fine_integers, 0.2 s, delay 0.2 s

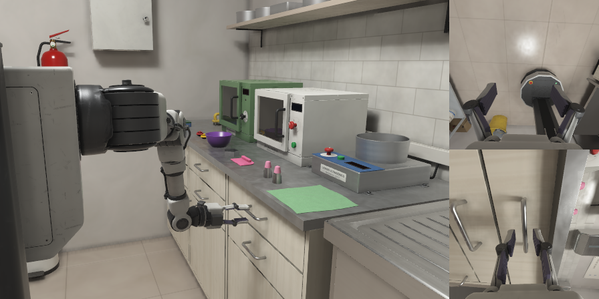R 500 -654 787, 0 -100 -8, 0 -8 100, 34. L 563 248 908, 0 0 -100, 0 -100 0, 96. Camera -584 -172 1276, 91 -35 -22, -35 -94 1
50047,-65398,78711,16558,-43,24,3378,56312,24779,90756,-31406,1,34,9600

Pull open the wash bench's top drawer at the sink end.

49845,-68050,78764,16564,-11,17,3380,56333,24714,90816,-31407,-1,16,9600
